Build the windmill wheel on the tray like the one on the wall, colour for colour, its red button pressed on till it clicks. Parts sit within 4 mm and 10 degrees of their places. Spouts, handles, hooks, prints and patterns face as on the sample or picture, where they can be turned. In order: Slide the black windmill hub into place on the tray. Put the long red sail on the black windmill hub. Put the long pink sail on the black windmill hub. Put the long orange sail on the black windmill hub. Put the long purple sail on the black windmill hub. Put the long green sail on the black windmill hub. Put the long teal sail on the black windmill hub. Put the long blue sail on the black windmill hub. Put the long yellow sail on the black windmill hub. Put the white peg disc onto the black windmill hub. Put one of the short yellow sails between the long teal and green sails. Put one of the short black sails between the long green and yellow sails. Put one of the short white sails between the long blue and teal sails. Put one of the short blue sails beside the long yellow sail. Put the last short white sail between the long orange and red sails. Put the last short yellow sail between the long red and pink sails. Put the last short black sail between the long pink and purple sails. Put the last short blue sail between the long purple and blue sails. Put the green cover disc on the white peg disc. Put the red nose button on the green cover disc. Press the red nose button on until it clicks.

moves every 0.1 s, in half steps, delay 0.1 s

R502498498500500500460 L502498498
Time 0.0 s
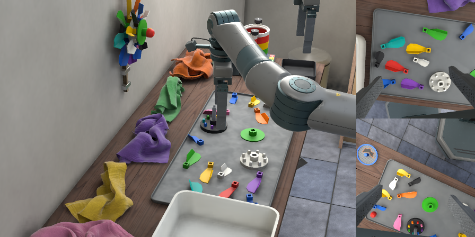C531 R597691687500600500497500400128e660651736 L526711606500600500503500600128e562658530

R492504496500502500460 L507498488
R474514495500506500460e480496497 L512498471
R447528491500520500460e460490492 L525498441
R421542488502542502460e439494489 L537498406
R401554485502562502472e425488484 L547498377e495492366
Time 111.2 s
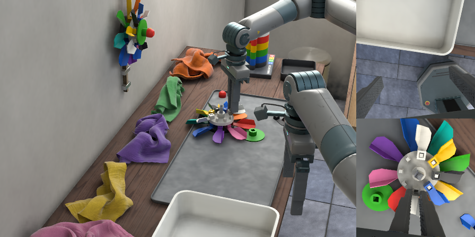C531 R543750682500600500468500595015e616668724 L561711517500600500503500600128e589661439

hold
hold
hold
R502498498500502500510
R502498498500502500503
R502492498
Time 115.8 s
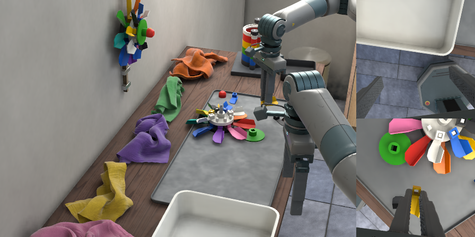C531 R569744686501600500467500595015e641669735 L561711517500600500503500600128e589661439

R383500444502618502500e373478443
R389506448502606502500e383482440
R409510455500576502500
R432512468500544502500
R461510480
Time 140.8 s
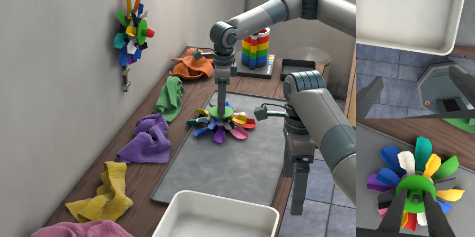C531 R533748679500600500508500600034e607666718 L561711517500600500503500600128e589661439

R502458504
R503446524500498502500
R507444550500494500500e523478513
R511456594500482500500e539484524
R515470629500468500500
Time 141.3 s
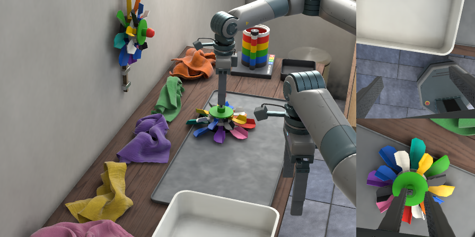C531 R534739684500600500506500600034e610664720 L561711517500600500503500600128e589661439

R518486655500458500500
R519498663500454500500
R519516663500452500500
R516534657502452500500
R515564633502454500500
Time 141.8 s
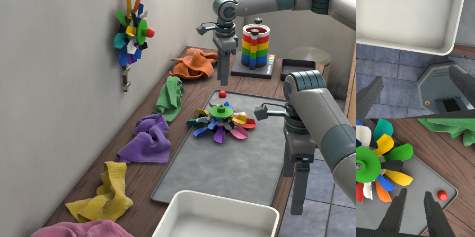C531 R536739715500600499477501597034e620665726 L561710517500600500503500600128e589661439

R514586603502458500500
R510588566502470502500e496530500
R506576536
R503546514502492502500
R502522504
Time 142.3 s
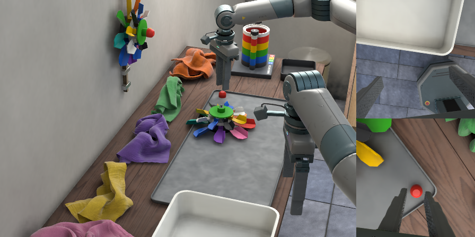C531 R538754732500600499456501590034e622671728 L561711518500600500503500600128e589661439

hold
hold
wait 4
R502496496
hold
hold
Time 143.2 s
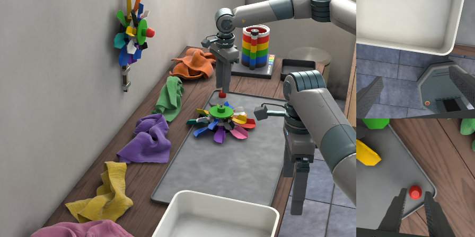C531 R538756732500600500455500589034e622672728 L561710517500600500503500600128e589661439

hold
R502512498
R502528500
R502534500
R504530500
R502518498
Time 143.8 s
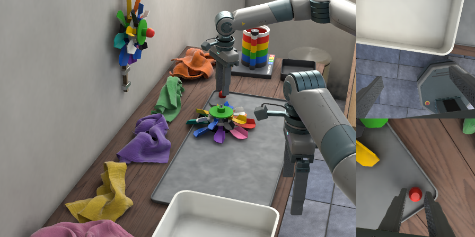C531 R538760732500600500455500589034e622674727 L561710517500600500503500600128e589661439

R502508498500500500466
hold
hold
hold
R502494496
R502470496
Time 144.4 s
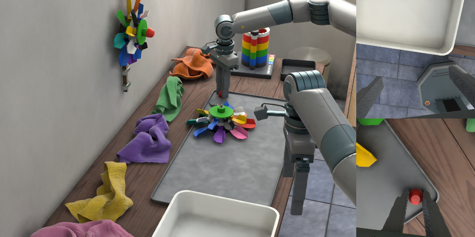C531 R538763732500600500455500589026e621675727 L561710517500600500503500600128e589661439

R502440492
R502402472
R503378446500498500500
R501382408502496500500
R501402374e483456489
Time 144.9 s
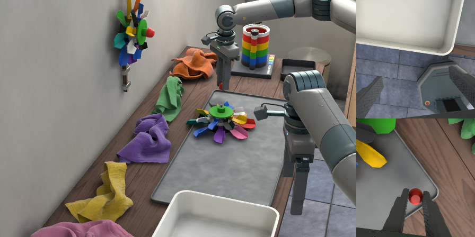C531 R538750729500600500455500589026e623671728 L561710518500600500503500600128e589661439

R500438348500494498500
R501466336
R501488334498494498500
R500500342
R501510372
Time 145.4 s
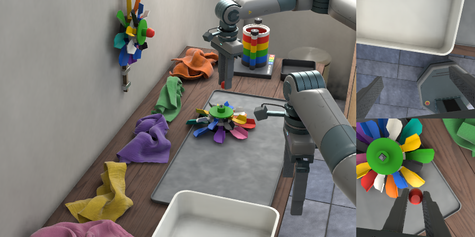C531 R538737700500600501452499588026e619664725 L561711517500600500503500600128e589661439

R503514404
R503510444e475494483
R502506472e483496489
hold
hold
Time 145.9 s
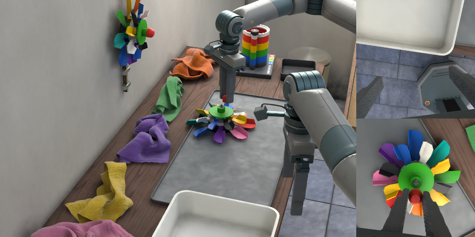C531 R538740681500600500451500587026e612663721 L561711517500600500503500600128e589661439

hold
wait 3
R502498502
hold
hold
hold
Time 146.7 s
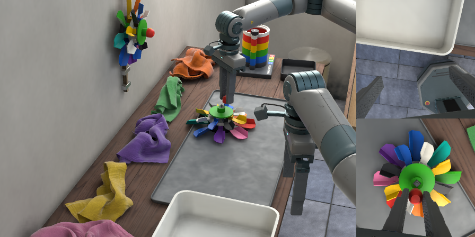C531 R538740681500600500451500587026e612664721 L561711517500600500503500600128e589661439

hold
R490498493
R479500485
R475502483
R479502485
R487504491
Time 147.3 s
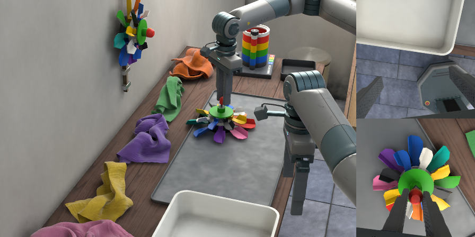C531 R534740680501600500451500587026e610664720 L561711517500600500503500600128e589661439

R496504494500500502500
R500508498
R502510500
R502516500
R502520500
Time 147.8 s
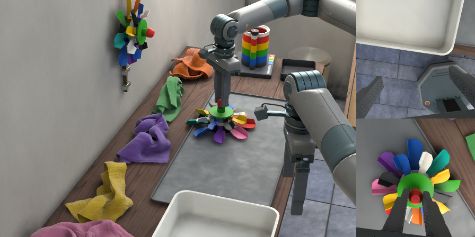C531 R533742679500600500451500587026e608664719 L561710517500600500503500600128e589661439

R502528500
R502524500
R502526500
R502530500
hold
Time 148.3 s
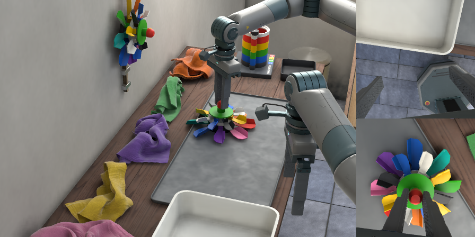C531 R533743679499600500451499587026e608665719 L562710517500600500503500600128e589661439

hold
R502530500
hold
hold
hold
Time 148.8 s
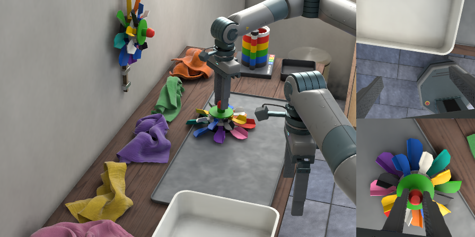C531 R533744679499600500451499587026e608665718 L562711517500600500503500600128e589661439

R504516500
R504506500
R504498500
R504490500
hold
R502490500
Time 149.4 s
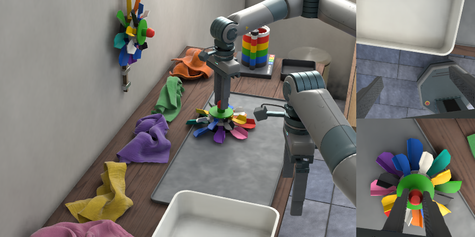C531 R533744679500600500451500587026e608665719 L561711517500600500503500600128e589661439

hold
hold
hold
hold
R502502498
R502508498500500500510
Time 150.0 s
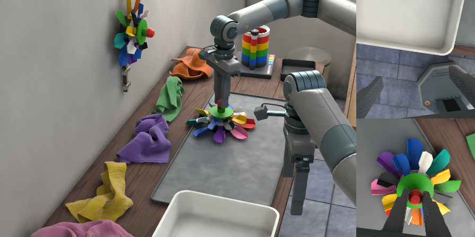C531 R533743679500600500451500587026e608665719 L561710517500600500503500600128e589661439

R502508498500500500508
hold
hold
R502494500
R502472500
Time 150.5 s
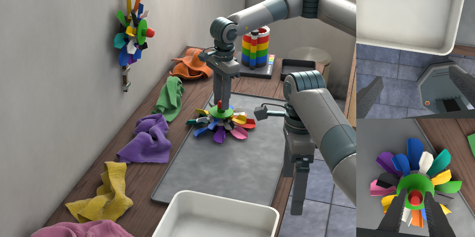C531 R533744679500600500451500587034e608666719 L561710517500600500503500600128e589661439

R502450500
R502450500
R502464498
hold
hold
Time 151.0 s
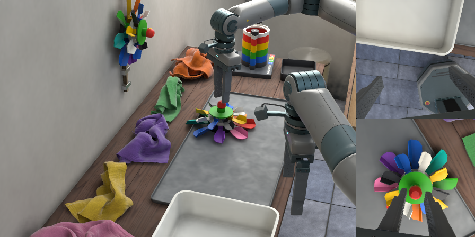C531 R533737679500600500451500587034e609663719 L561710517500600500503500600128e589661439

R502496500
R502498500500500500466
hold
hold
hold
hold
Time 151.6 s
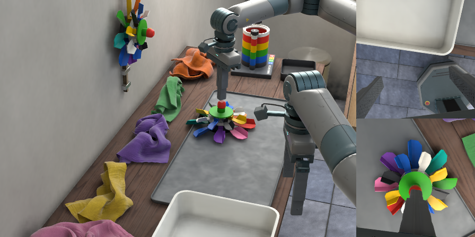C531 R533737679500600500451500587000e608663719 L561710517500600500503500600128e589661439

R502506498
R504514498e492500494
R504522498
R502526500
R502528500
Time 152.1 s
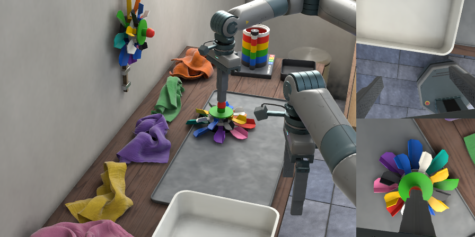C531 R533739679500600500451500587000e608663719 L561710517500600500503500600128e589661439

R502536500
hold
R502538502
hold
hold
R504518502
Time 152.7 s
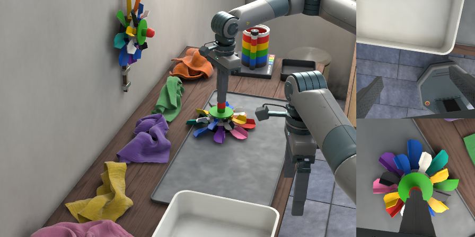C531 R533739679499600500451499587000e608663718 L562710517500600500503500600128e589661439

R504504502
R504496502
R504490500500500500537
hold
hold
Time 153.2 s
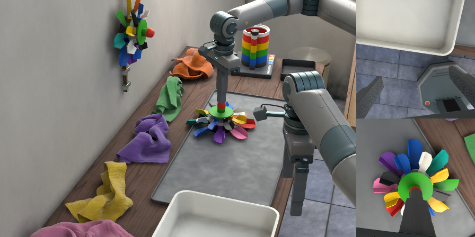C531 R533739679500600500451500587012e608663718 L561711517500600500503500600128e589661439

hold
R502498500
R500512500
R500526500
R502530500
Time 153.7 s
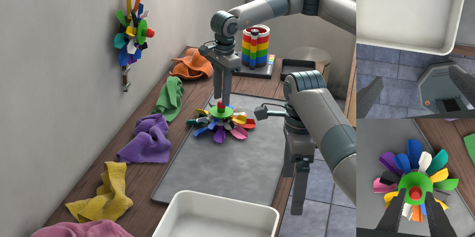C531 R533739679500600500451500587037e608663719 L561710517500600500503500600128e589661439

R502524500
R502514498
hold
hold
R502500500500500500463
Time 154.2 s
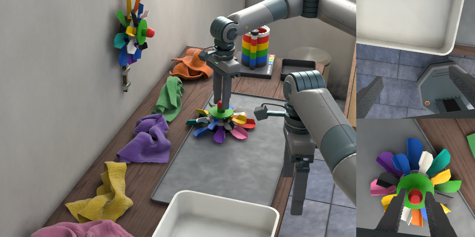C531 R533744679500600500451500587037e608665719 L561710517500600500503500600128e589661439

R502498500
hold
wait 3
R502494500
R502490500
R502488500
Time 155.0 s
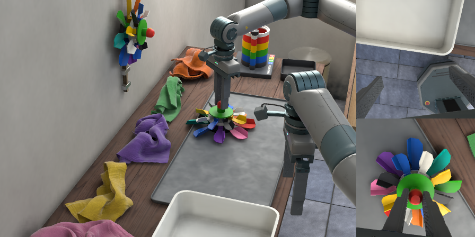C531 R533744679500600500451500587026e608665719 L561711517500600500503500600128e589661439

R502490498
hold
hold
R502500498
R502504498500500500519
hold
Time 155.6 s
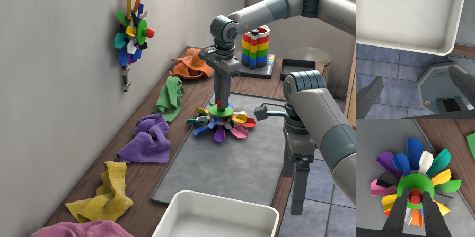C531 R533743679500600500451500587032e608665719 L561710517500600500503500600128e589661439

hold
hold
R502496500500500500515
R502482500
R504460500500500500540
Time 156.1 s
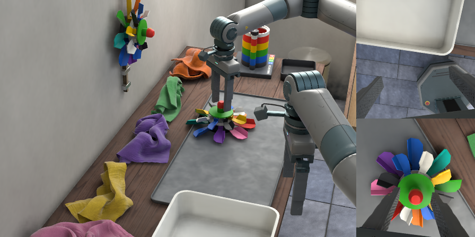C531 R533743679500600500451500587060e608665719 L561711517500600500503500600128e589661439

R508426498500500500540e504466498
R516398495500500500538
R532380492
R547380487
R555400487
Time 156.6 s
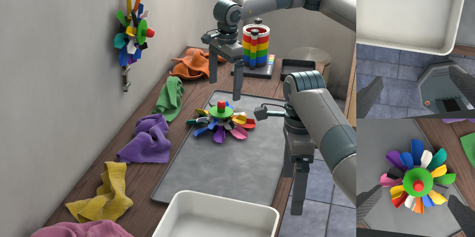C531 R536727678500600500451500587128e610659719 L561711517500600500503500600128e589661439

R555426487
R540456492
hold
R510492497
hold
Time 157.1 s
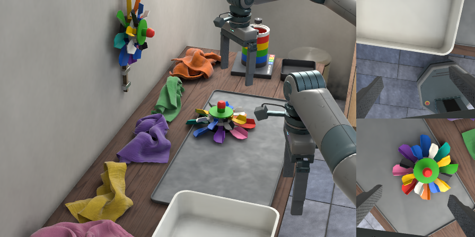C531 R544715676500600500451500587128e616654722 L561711517500600500503500600128e589661439

hold
hold
R492510500500500500460
R480524503500500500460
R466544508500500500460
R456556510500500502460e469516484
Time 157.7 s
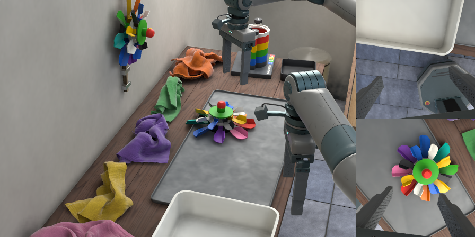C531 R542717677500600500451500587088e615655721 L561710517500600500503500600128e589661439

R456568510500500502460
R460572508500500502460
R472570505
R482564503500500502460
R492552502500500502460
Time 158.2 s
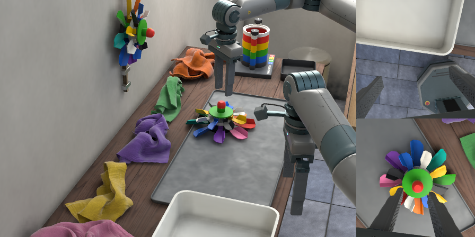C531 R534731679500600500451500587045e610659719 L561711517500600500503500600128e589661439

R496542500500500502470
R500536500
R502534500
R502532500
R502532500
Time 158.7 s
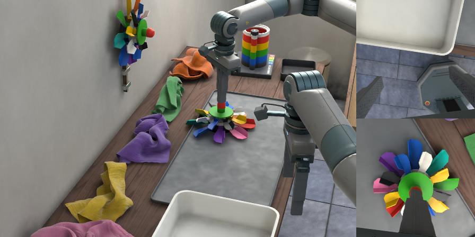C531 R533739679500600500451500587000e608664719 L561710517500600500503500600128e589661439

R502540500
R502546500500500498500
hold
hold
hold
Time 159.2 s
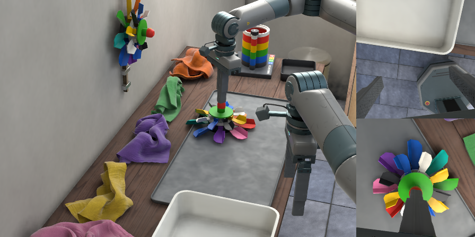C531 R533739679499600500451499587000e608664718 L562710517500600500503500600128e589661439

hold
R504528502
R504510502e500498500
R504486500e502488500
R504462500500500500540e504478500
R510434497500500500540
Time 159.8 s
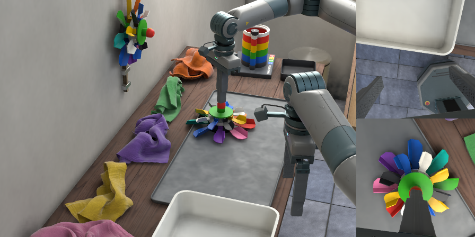C531 R533739679500600500451500587000e608664718 L561711517500600500503500600128e589661439

R520410495500500502540
R536400490500500502540
R548402489500500500540
R553416489500500498540
R553434487500500498535
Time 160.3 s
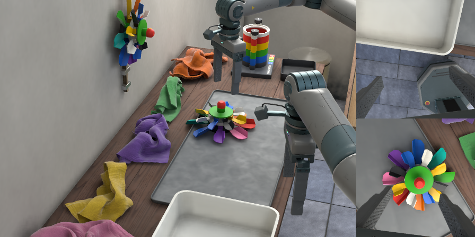C531 R537724678499600500451499587092e612657720 L562710517500600500503500600128e589661439

R540458490
R524478495
hold
hold
R502498498
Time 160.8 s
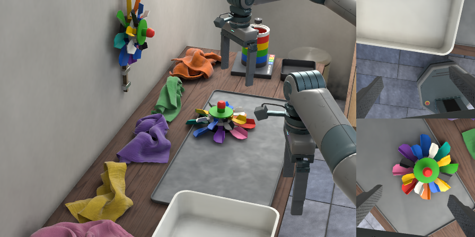C531 R544715676500600500451500587127e616655722 L561710517500600500503500600128e589661439

hold
hold
hold
hold
hold
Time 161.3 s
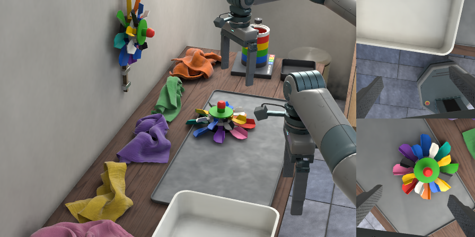C531 R544715676500600500451500587127e616655722 L561710517500600500503500600128e589661439

hold
hold
hold
hold
hold
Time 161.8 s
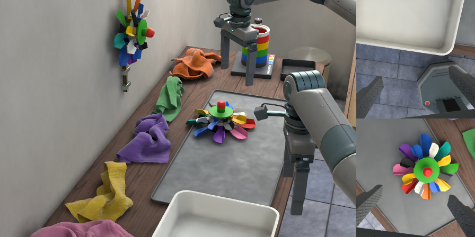C531 R544715676500600500451500587127e616655722 L561710517500600500503500600128e589661439

done
